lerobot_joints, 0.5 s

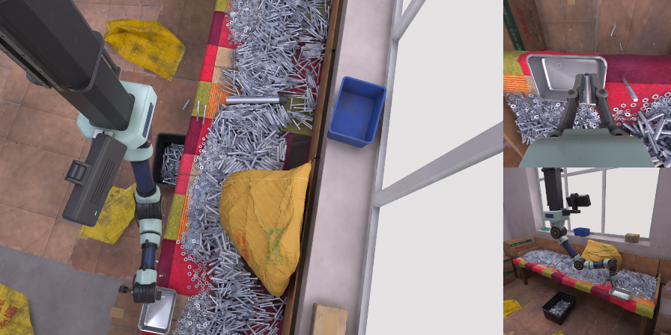R joints -12 28 79 -8 -102 -82, 519 79 90, 13 -11 -99, -99 -4 -12, 11. Torso joints 14. Base. Camera 339 441 1835, -22 -4 -97, -18 98 0
{"j1.pos": -12.0, "j2.pos": 28.4, "j3.pos": 79.4, "j4.pos": -7.9, "j5.pos": -101.9, "j6.pos": -82.2, "grip.pos": 11, "t1.pos": 13.9, "forward.pos": 0.0, "left.pos": 0.0, "turn_left.pos": 0.0}

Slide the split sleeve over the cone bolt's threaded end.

{"j1.pos": -19.0, "j2.pos": 20.5, "j3.pos": 96.1, "j4.pos": -23.1, "j5.pos": -99.8, "j6.pos": -94.4, "grip.pos": 0, "t1.pos": 13.9, "forward.pos": -0.2, "left.pos": 0.0, "turn_left.pos": 0.0}
